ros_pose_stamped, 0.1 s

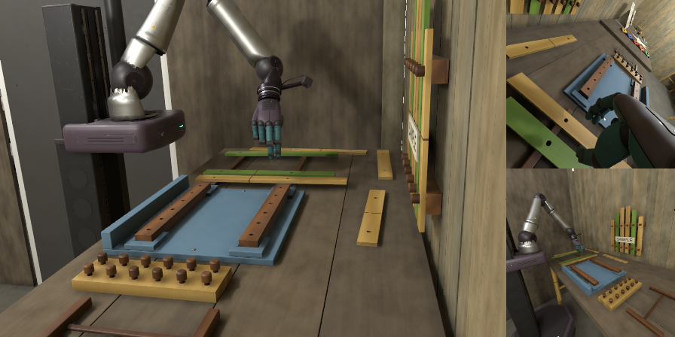R 464 -14 89, 0 0 -100, 15 -99 0, 44, tips 15 17 124, 23 77 126, 6 77 125, -10 40 66, -21 39 60. Base. Camera 730 -1173 362, -26 93 -26, 96 26 -5
pose: {position: {x: 0.4638, y: -0.0144, z: 0.0886}, orientation: {x: 0.997, y: 0.074, z: 0.002, w: 0.001}}
gripper: {position: 0.0445}
thumb: {thumb_x: 0.0152, thumb_y: 0.0173, thumb_z: 0.1242}
index: {index_x: 0.0235, index_y: 0.0768, index_z: 0.1255}
middle: {middle_x: 0.0062, middle_y: 0.0768, middle_z: 0.1255}
ring: {ring_x: -0.0101, ring_y: 0.0398, ring_z: 0.0664}
little: {little_x: -0.0211, little_y: 0.0389, little_z: 0.0596}
base: {forward: 0.0000, left: 0.0000, turn_left: 0.000}

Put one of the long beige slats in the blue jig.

pose: {position: {x: 0.4505, y: -0.0357, z: 0.0737}, orientation: {x: 1.000, y: 0.015, z: 0.001, w: 0.002}}
gripper: {position: 0.0443}
thumb: {thumb_x: 0.0154, thumb_y: 0.0167, thumb_z: 0.1242}
index: {index_x: 0.0235, index_y: 0.0773, index_z: 0.1254}
middle: {middle_x: 0.0062, middle_y: 0.0774, middle_z: 0.1256}
ring: {ring_x: -0.0102, ring_y: 0.0398, ring_z: 0.0665}
little: {little_x: -0.0207, little_y: 0.0389, little_z: 0.0596}
base: {forward: -0.0001, left: -0.0001, turn_left: 0.000}
